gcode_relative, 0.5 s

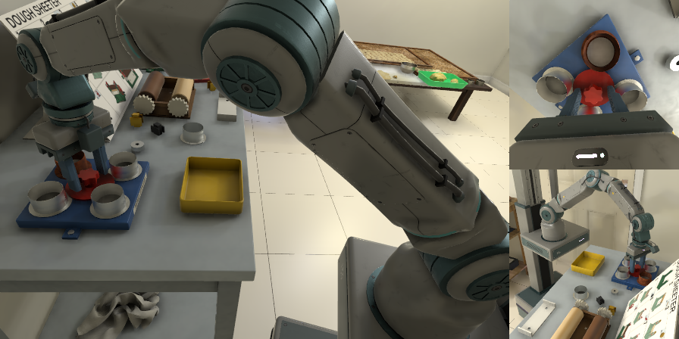R 680 -45 46, -1 1 -100, -24 -97 -1, 50. Base. Camera 323 329 438, 10 -79 -61, -97 -21 11

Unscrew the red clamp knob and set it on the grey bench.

G91 G1 X0.2 Y-0.6 Z-1.0 A0.0 B-0.2 C-0.4 S0.0
M100 (base) 0.1 0.0 0.0
